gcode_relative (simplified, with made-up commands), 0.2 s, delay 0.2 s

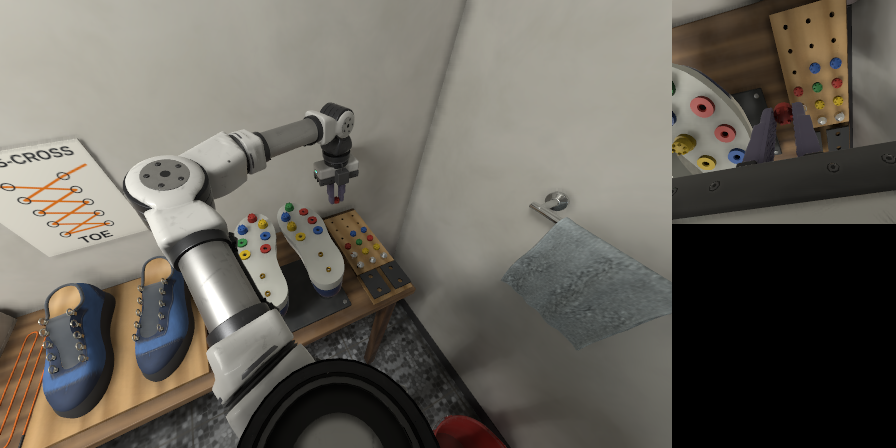R 793 12 190, 0 0 -100, 44 -90 0, 19. Base. Camera 251 1 640, 70 1 -72, 2 -100 0

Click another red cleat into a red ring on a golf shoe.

G91 G1 X-9.6 Y34.8 Z-3.3 A0.0 B0.0 C0.0 S0.4
